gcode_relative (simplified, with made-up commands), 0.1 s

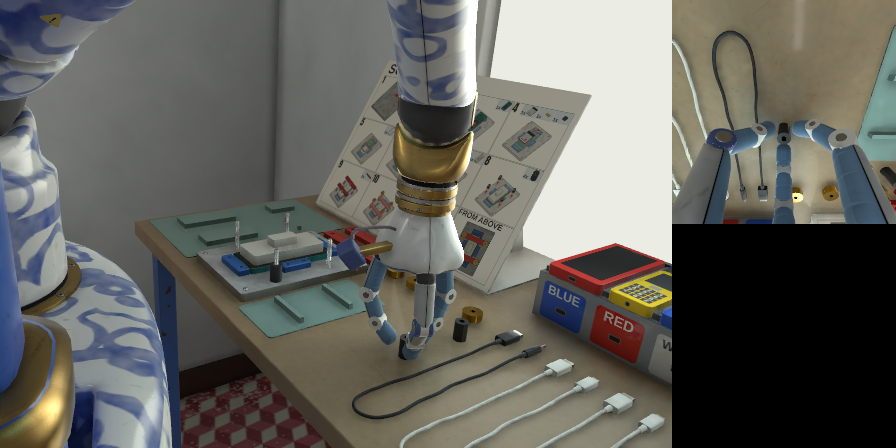R 59 -400 23, 0 1 -100, 97 -25 0, 24, tips 0 -20 146, 17 9 147, -18 10 147. Base. Camera -441 -117 359, 88 -33 -35, -33 -94 6

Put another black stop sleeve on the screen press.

G91 G1 X0.0 Y0.0 Z0.0 A0.0 B0.0 C0.0 S19.5
M100 (thumb) 0.0 3.1 0.0
M100 (index) -2.4 -0.8 0.0
M100 (middle) 3.1 -1.1 0.0
